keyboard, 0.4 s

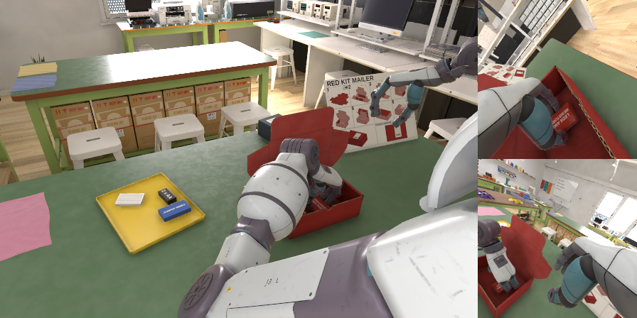R 429 397 877, -25 97 0, -68 -18 71, 45, tips 21 25 153, 30 91 155, 5 91 155. L 247 659 806, -10 97 21, -91 0 -41, 45, tips 21 -24 153, 30 -89 155, 6 -89 155. Base. Camera 685, 0 53 85, 100 1 0

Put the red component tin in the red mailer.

L> z2 thumb -1 16 3 index 0 -11 2 middle 0 -6 1
